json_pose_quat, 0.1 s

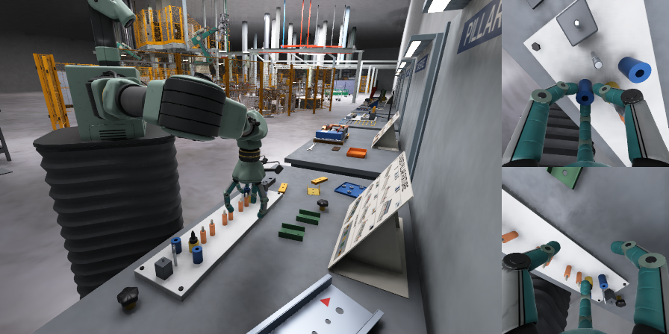R 371 -348 141, -2 0 -100, -64 -77 2, 85, tips 0 -51 147, 44 25 146, -44 25 146. L 477 -54 57, 0 1 -100, 64 -77 0, 27, tips 0 21 147, 19 -10 147, -19 -11 147. Base. Camera 144 -950 492, 34 88 -33, 93 -36 1
{"right": {"position": [0.371, -0.348, 0.141], "rotation": [0.005, 0.941, -0.338, -0.010], "gripper": 0.085, "thumb": [0.000, -0.051, 0.147], "index": [0.044, 0.025, 0.146], "middle": [-0.044, 0.025, 0.146]}, "left": {"position": [0.477, -0.054, 0.057], "rotation": [0.003, -0.941, -0.340, -0.002], "gripper": 0.027, "thumb": [0.000, 0.021, 0.147], "index": [0.019, -0.010, 0.147], "middle": [-0.019, -0.011, 0.147]}, "base": [0.000, 0.000, 0.000]}

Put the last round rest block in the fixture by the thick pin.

{"right": {"position": [0.366, -0.435, 0.130], "rotation": [0.015, 0.912, -0.408, -0.017], "gripper": 0.086, "index": [0.044, 0.026, 0.146]}, "left": {"position": [0.470, -0.040, 0.090], "rotation": [0.002, -0.941, -0.339, -0.002], "gripper": 0.044, "thumb": [0.000, 0.030, 0.147], "index": [0.026, -0.015, 0.147], "middle": [-0.027, -0.016, 0.147]}}
